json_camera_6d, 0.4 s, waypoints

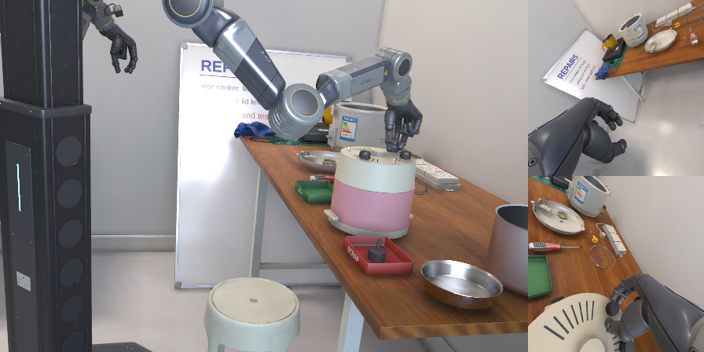R 337 -81 1283, -8 96 27, 63 -16 76, 32, tips 15 24 124, 23 70 126, 6 71 126, -10 40 64, -22 39 58. L -440 -336 1544, -9 96 28, -60 17 -78, 23, tips 15 -28 124, 24 -66 126, 7 -66 125, -10 -40 66, -22 -39 60. Base. Camera 460, 9 -96 -28
{"right": {"position": [0.337, -0.081, 1.283], "rotation": [-0.772, -0.231, 0.592, 0.630, -0.155, 0.761], "gripper": 0.032, "thumb": [0.015, 0.024, 0.124], "index": [0.023, 0.070, 0.126], "middle": [0.006, 0.071, 0.126], "ring": [-0.010, 0.040, 0.064], "little": [-0.022, 0.039, 0.058]}, "left": {"position": [-0.440, -0.336, 1.544], "rotation": [0.798, 0.234, -0.555, -0.596, 0.173, -0.784], "gripper": 0.023, "thumb": [0.015, -0.028, 0.124], "index": [0.024, -0.066, 0.126], "middle": [0.007, -0.066, 0.125], "ring": [-0.010, -0.040, 0.066], "little": [-0.022, -0.039, 0.060]}, "base": [0.000, 0.000, 0.000]}

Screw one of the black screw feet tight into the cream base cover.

{"right": {"position": [0.340, -0.078, 1.284], "rotation": [-0.994, -0.067, -0.088, -0.065, -0.283, 0.957], "gripper": 0.032, "thumb": [0.015, 0.024, 0.124], "index": [0.023, 0.070, 0.126], "middle": [0.006, 0.070, 0.126], "ring": [-0.010, 0.040, 0.066], "little": [-0.022, 0.040, 0.059]}, "left": {"position": [-0.440, -0.336, 1.544], "rotation": [0.798, 0.233, -0.555, -0.596, 0.173, -0.784], "gripper": 0.023, "thumb": [0.015, -0.028, 0.124], "index": [0.024, -0.066, 0.126], "middle": [0.007, -0.066, 0.125], "ring": [-0.010, -0.040, 0.066], "little": [-0.021, -0.039, 0.060]}, "base": [0.000, 0.000, 0.000]}
